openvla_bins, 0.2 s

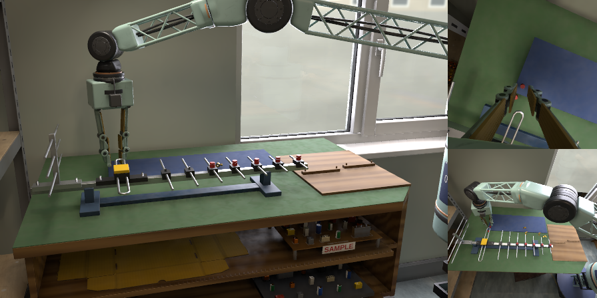R -339 25 1342, -1 96 29, 87 -14 47, 32. Base. Camera 1293, 0 -96 -29

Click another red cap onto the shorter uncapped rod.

127 141 133 128 128 128 46 128 128 128
